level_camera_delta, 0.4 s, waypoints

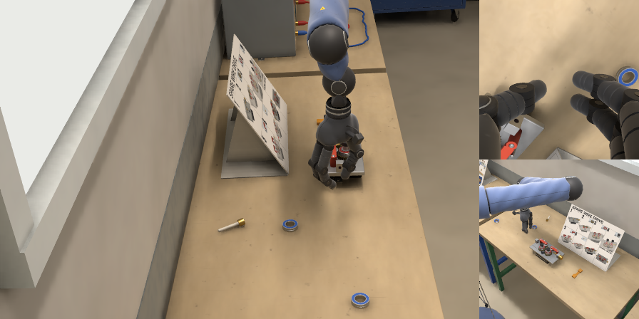R 159 1013 1539, -3 100 1, -87 -2 -49, 29, tips 0 -26 177, 15 25 178, -15 25 179. Base. Camera 1124, -4 52 85, 100 8 0

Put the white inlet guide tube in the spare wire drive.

R432494492501442496501t500500500m500500500 B500500500
